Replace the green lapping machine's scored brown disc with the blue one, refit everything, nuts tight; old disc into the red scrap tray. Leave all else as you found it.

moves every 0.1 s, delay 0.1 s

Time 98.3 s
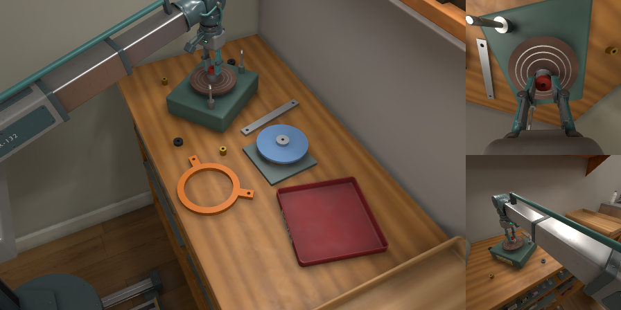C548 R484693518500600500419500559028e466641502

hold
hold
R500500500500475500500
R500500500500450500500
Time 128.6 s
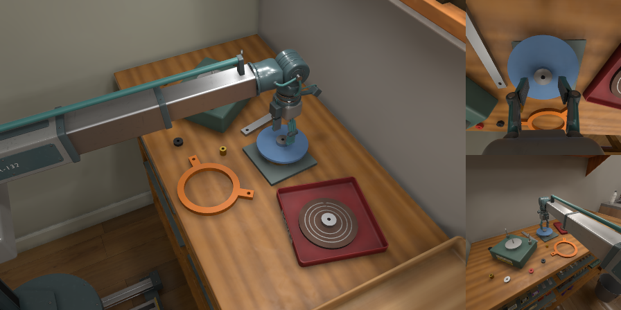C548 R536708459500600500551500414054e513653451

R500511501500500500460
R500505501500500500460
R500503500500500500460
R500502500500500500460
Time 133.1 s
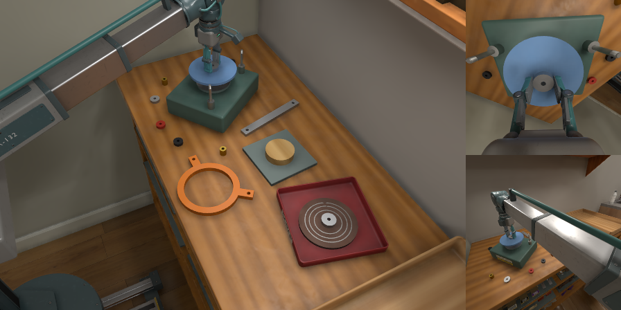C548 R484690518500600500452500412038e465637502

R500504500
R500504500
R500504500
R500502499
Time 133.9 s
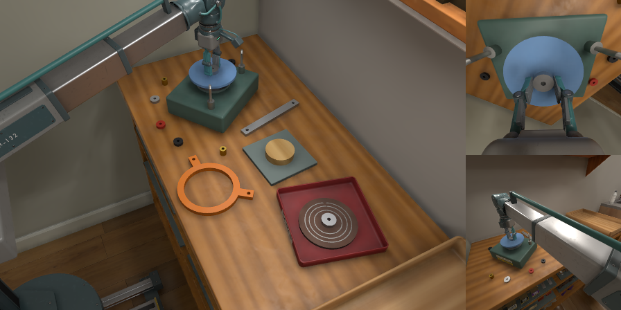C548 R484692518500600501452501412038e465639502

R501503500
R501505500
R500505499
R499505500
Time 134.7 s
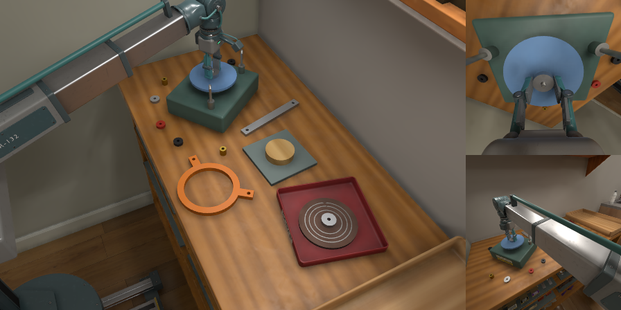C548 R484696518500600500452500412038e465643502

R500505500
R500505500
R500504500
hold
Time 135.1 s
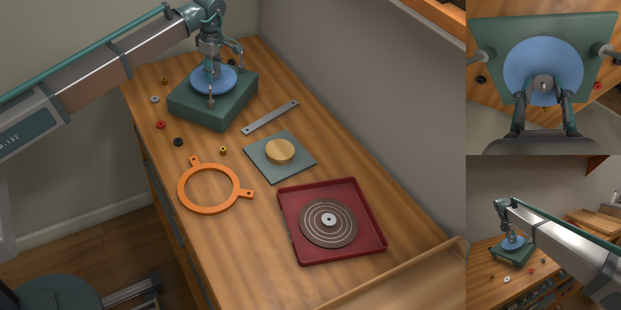C548 R484699518500600500452500412038e465645502

hold
hold
R499500500500500500512
hold
hold
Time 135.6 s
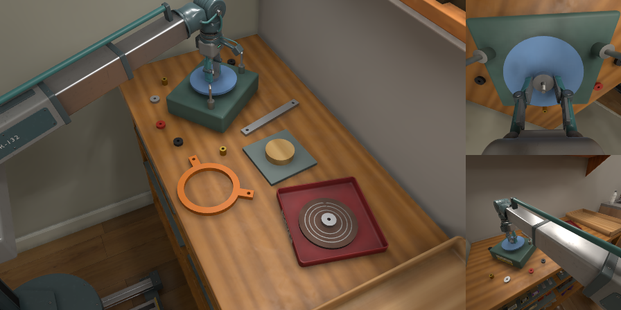C548 R484699518500600500452500412038e465645502

R500501500
hold
hold
hold
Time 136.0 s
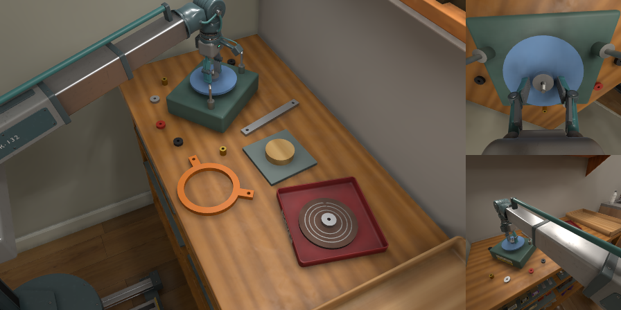C548 R484699518500600501452500412050e465646502

R500494500
R500486500
R500475500
R498470500
R489474500
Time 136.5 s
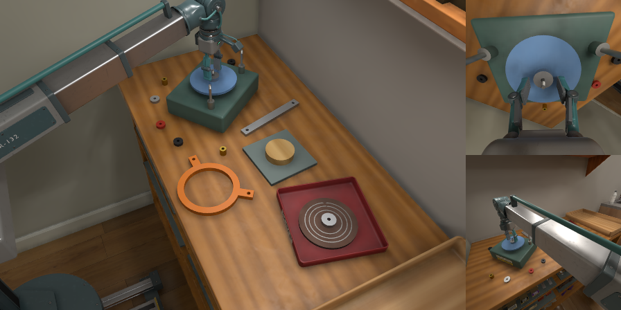C548 R484695518500600501452501412050e465642502

R476484501
R458499501
R443513502
R434525502
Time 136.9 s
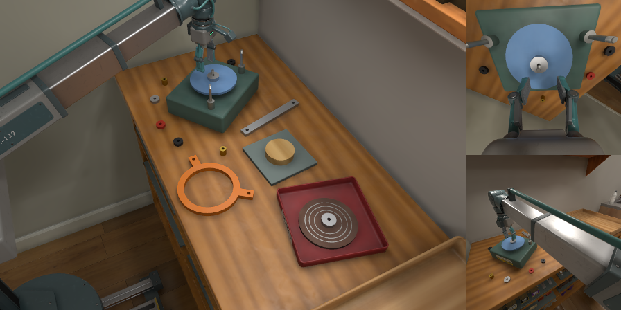C548 R477688519500600501452501412050e459636502

R432531503
R434536502
R437539502
R443542502
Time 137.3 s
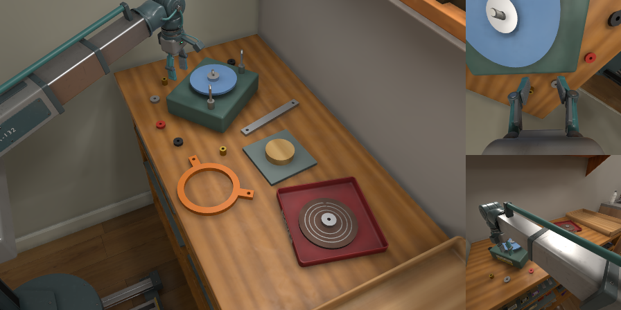C548 R453699520500600500452501412050e437645501

R451542502
R466538501
R480531501
R491520501
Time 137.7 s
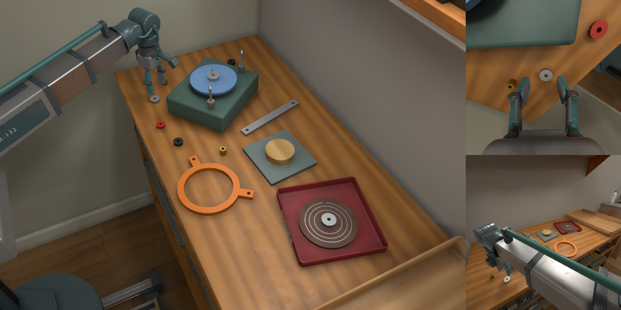C548 R435713520500600500452500412050e420658500

R497513500
hold
hold
hold
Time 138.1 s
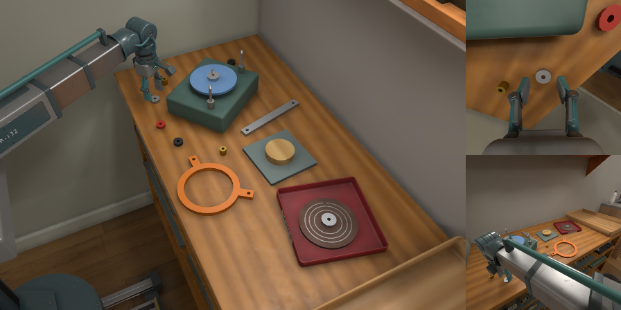C548 R433719520500600500452500412050e418663500

R500500500
R500500500499500500500
hold
hold
hold
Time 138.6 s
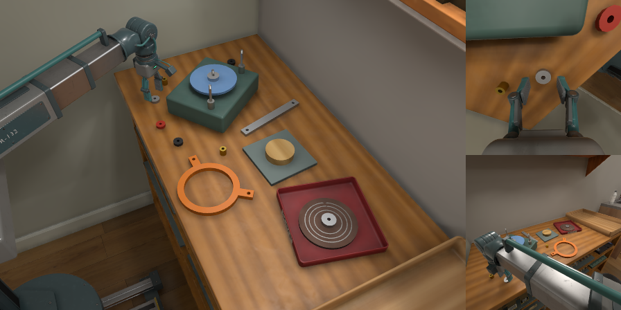C548 R433719520500600500452500412050e418663501

R500509500
R500517500
R500517500
R500510500500500500460
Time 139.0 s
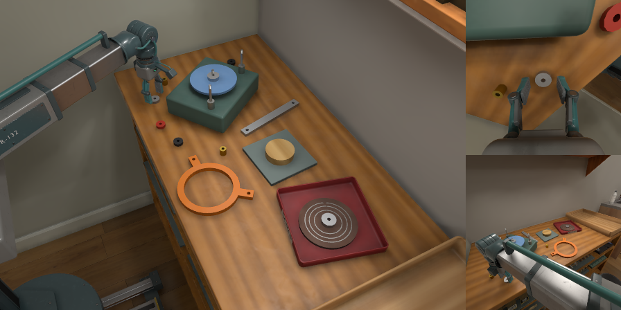C548 R433723520500600500452500412050e418665501

R500504500500500500460
R500502500500500500460
hold
R500501500500500500460
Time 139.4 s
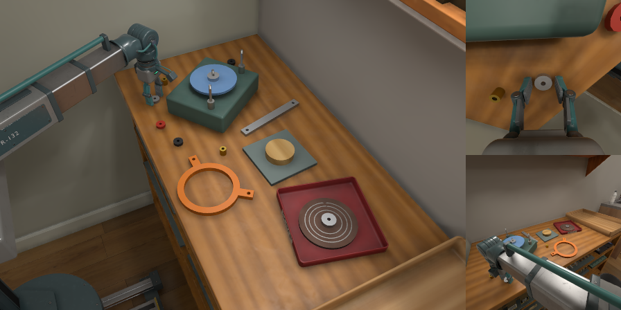C548 R433725520500600500452500412037e418668501

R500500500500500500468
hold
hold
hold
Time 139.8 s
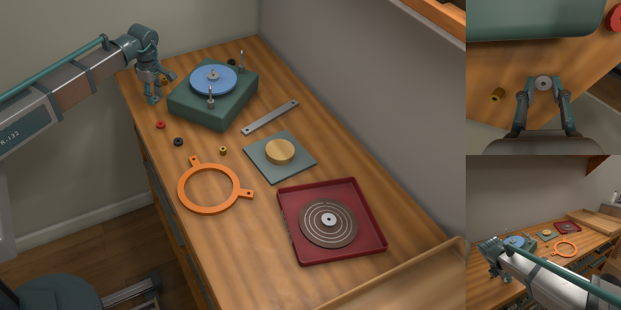C548 R433725521500600500452500412031e418668501

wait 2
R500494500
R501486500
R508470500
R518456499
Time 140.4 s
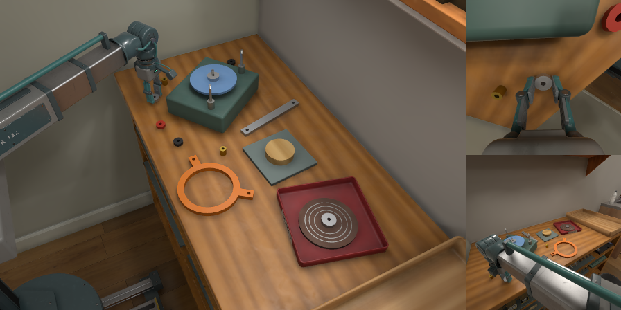C548 R433722521500600500452500412031e418666501

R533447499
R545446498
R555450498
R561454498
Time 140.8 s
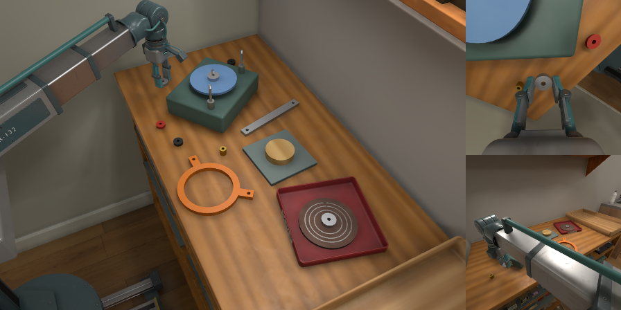C548 R448702520500600500452500412032e432648501

R565459498
R567464498
R565472497
R560480497
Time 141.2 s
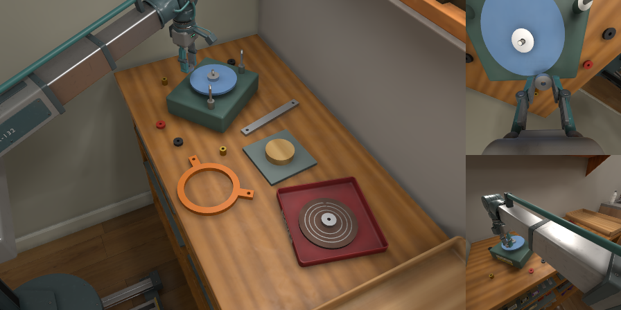C548 R468689519500600500452500412031e448638502

R546493498
R530504499
R514510500
R505509500
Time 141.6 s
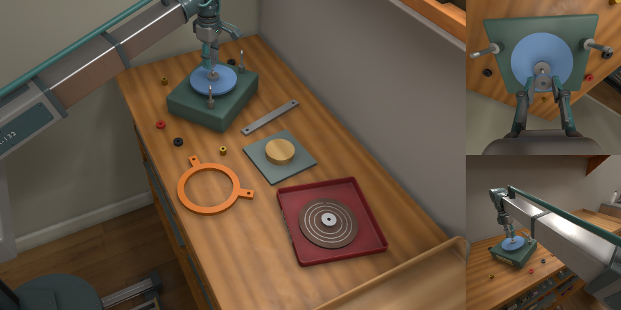C548 R484687518500600500452499412031e465634502

hold
R500502500
hold
hold
hold
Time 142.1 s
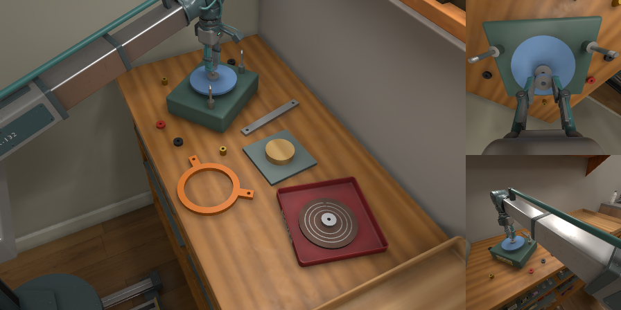C548 R484689518500600500452500412031e466637502

R500501500
R500502500
R500504500
R500505500
R500505500
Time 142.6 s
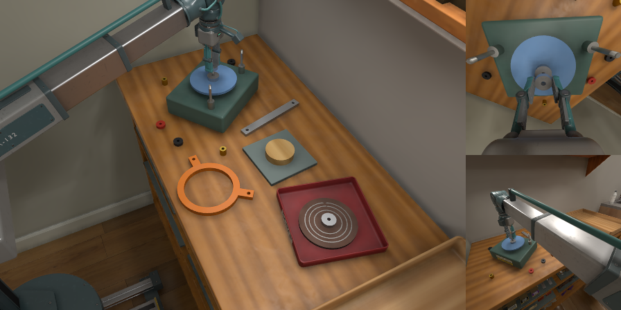C548 R484690518500600500452500412031e466638502

R500505500
R500505500
R500506500
R500506500
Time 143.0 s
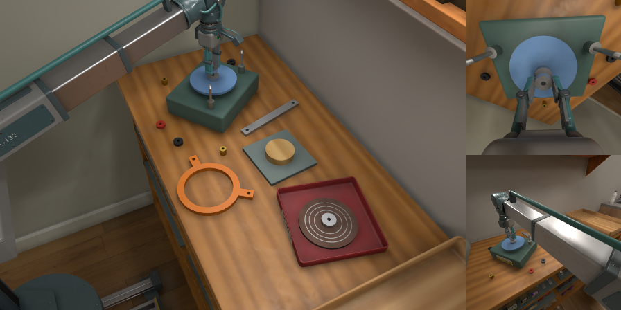C548 R484692518500600500452500412031e466639502

R500507500
R500507500
R501507501
R500504500
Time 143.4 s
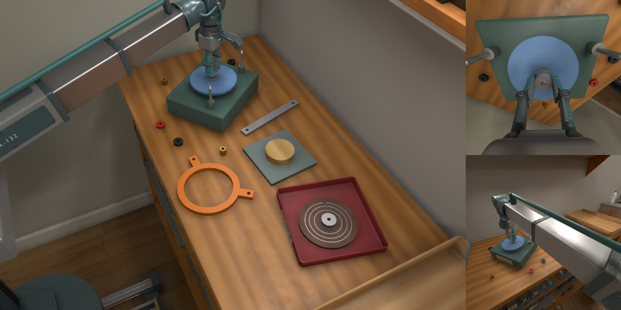C548 R484694518500600500452500412031e466641502

R500501499
R499499499
R499499500
R499501501
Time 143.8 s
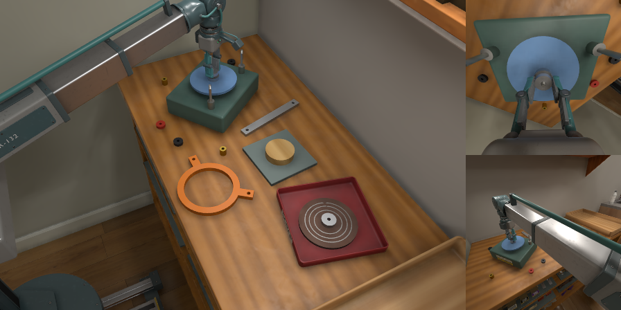C548 R484695518500600500452500412031e466642502

R500503501
R501505500
R500505499
hold
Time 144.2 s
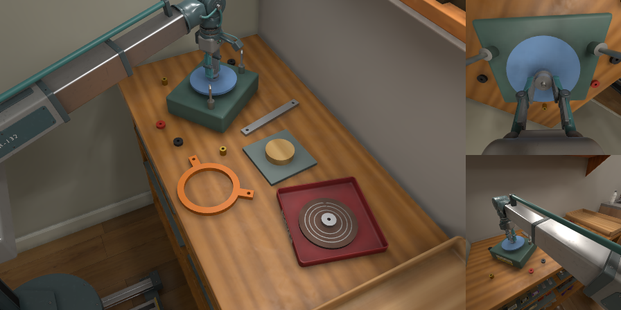C548 R484696518500600500452500412031e466642502

hold
R500501500
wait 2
R500501500500500500513
hold
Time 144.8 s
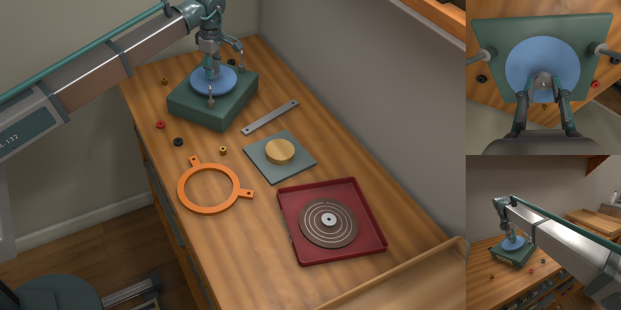C548 R484696518500600500452500412031e466643502

hold
hold
hold
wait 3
R500486500
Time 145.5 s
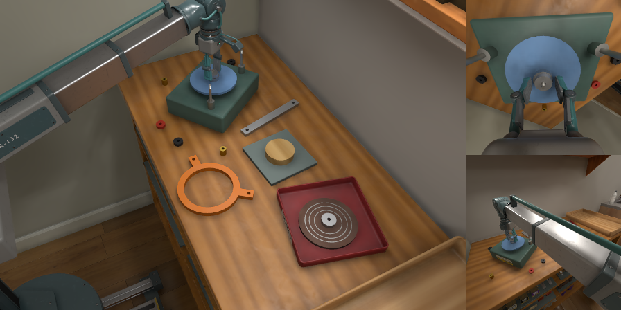C548 R484697518500600500452500412044e465643502

R499473499500498500500
R491467493500491500500
R480474485500480500500
R463489473500462500500
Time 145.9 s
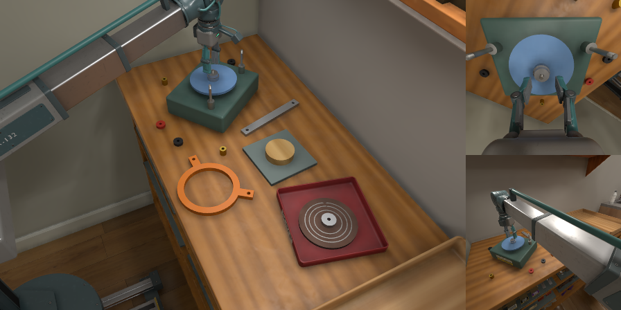C548 R483688517500600500458500409044e465637502

R450505464500447500500
R443519459500437500500
R442529459500433500500
R445537460500432501500
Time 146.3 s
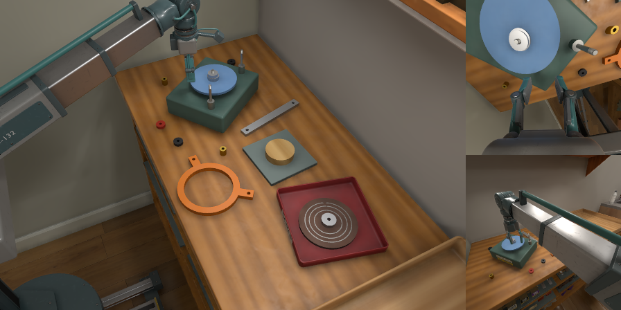C548 R465690504500600500520500402044e449637490

R448542463500431501500
R455547467500431500500
R463548473500433500500
R475543481499443500500
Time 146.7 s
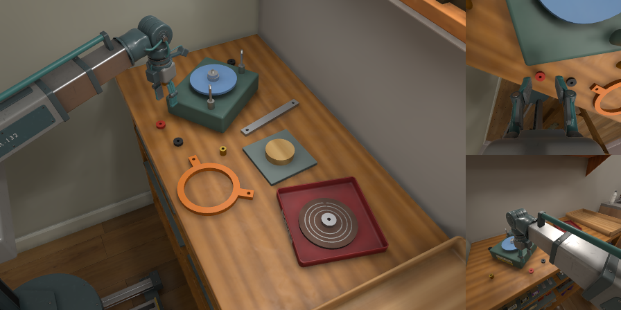C548 R447705492500600500587500450044e431650476

R486534489499455500500
R494523496500472500500
R498513499
R499506500
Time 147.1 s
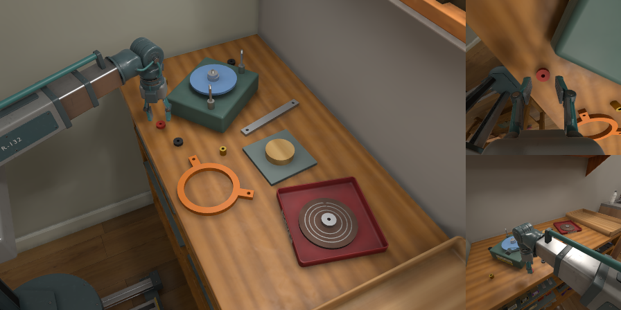C548 R442717488500600500600500499044e424661471

R500502500
hold
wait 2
R500511500
R500520500
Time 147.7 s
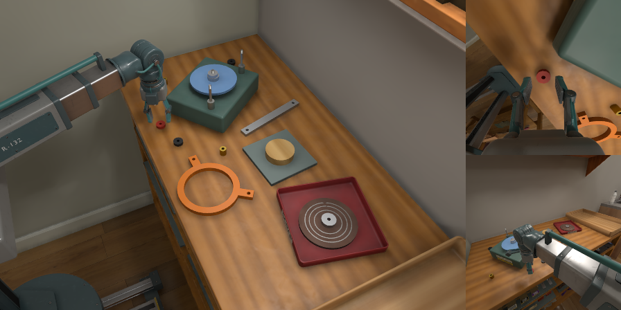C548 R442718488500600500600500500044e424662471

R500520500
R500512500500500500460
R500505500500500500460
R500502500500500500460
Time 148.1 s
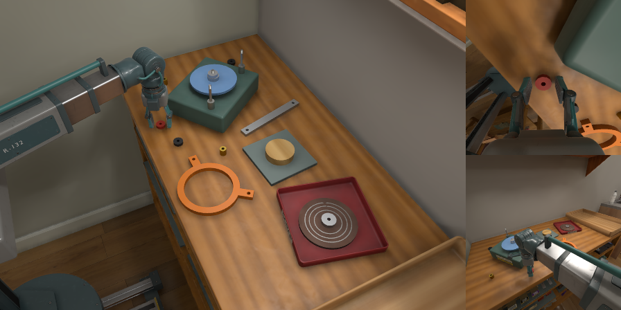C548 R442724488500600500600500500043e424667471

R500501500500500500460
hold
hold
hold
